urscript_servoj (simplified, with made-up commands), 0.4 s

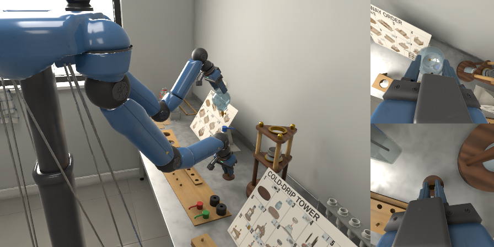R joints -30 29 59 1 -63 -1, 616 93 72, 37 22 -90, 51 -86 0, 17. L joints 11 36 109 -2 -109 3, 657 332 414, 58 14 -80, 25 -97 2, 55. Torso joints 738. Base. Camera 53 -943 824, 29 87 -40, 95 -31 1
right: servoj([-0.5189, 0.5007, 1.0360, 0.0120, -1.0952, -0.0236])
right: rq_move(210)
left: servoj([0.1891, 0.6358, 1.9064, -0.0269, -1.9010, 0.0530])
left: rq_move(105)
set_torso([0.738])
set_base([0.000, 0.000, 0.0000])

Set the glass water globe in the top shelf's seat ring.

right: servoj([-0.5189, 0.4986, 1.0405, 0.0126, -1.0969, -0.0240])
right: rq_move(255)
left: servoj([0.0368, 0.7778, 1.7481, -0.0410, -1.8882, 0.0666])
left: rq_move(132)
